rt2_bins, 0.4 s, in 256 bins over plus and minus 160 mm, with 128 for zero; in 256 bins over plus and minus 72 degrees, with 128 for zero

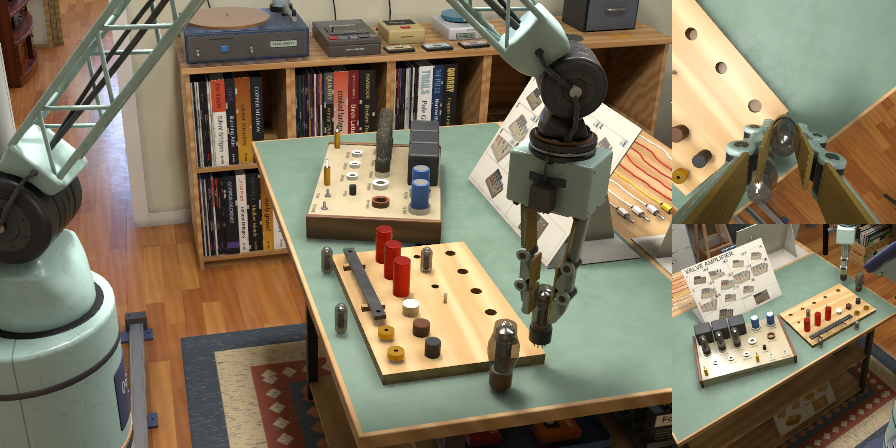R 775 -254 123, 0 0 -100, 66 -75 0, 29. Camera 233 -1270 809, 19 87 -45, 98 -22 0

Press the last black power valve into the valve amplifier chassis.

0 118 199 150 128 128 128 255
